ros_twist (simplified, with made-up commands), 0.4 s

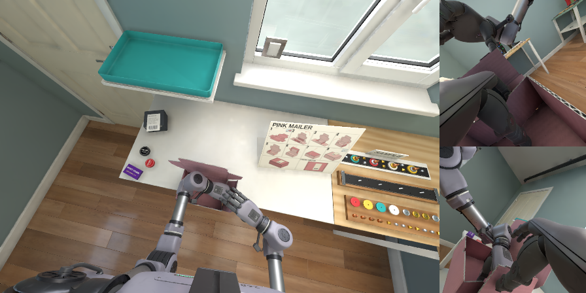R 228 -35 944, 38 64 -67, 34 58 74, 88, tips 15 -4 124, 25 99 125, 5 99 125, -15 99 122, -39 97 106. L 251 -20 812, -7 -29 -95, 21 93 -30, 33, tips 15 9 124, 20 -37 110, 5 -40 110, -10 -38 106, -27 -39 97. Base. Head 7 69. Camera 216 7 1644, 36 4 -93, 12 -99 0

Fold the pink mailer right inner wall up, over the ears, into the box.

right_twist: {linear: {x: -0.036, y: -0.130, z: -0.095}, angular: {x: 0.00, y: 0.00, z: 0.00}}
right_gripper: {position: 0.087}
right_thumb: {thumb_x: 0.000, thumb_y: 0.000, thumb_z: 0.000}
right_index: {index_x: 0.000, index_y: 0.000, index_z: 0.000}
right_middle: {middle_x: 0.000, middle_y: 0.000, middle_z: 0.000}
right_ring: {ring_x: 0.000, ring_y: 0.000, ring_z: 0.000}
right_little: {little_x: 0.000, little_y: 0.000, little_z: 0.000}
left_twist: {linear: {x: 0.000, y: 0.000, z: 0.000}, angular: {x: 0.00, y: 0.00, z: 0.00}}
left_gripper: {position: 0.032}
left_thumb: {thumb_x: 0.000, thumb_y: 0.000, thumb_z: 0.000}
left_index: {index_x: 0.000, index_y: 0.000, index_z: 0.000}
left_middle: {middle_x: 0.000, middle_y: 0.000, middle_z: 0.000}
left_ring: {ring_x: 0.000, ring_y: 0.000, ring_z: 0.000}
left_little: {little_x: 0.000, little_y: 0.000, little_z: 0.000}
cmd_vel: {linear: {x: 0.000, y: 0.000}, angular: {z: 0.000}}
head: {pan: 0.00, tilt: 0.00}
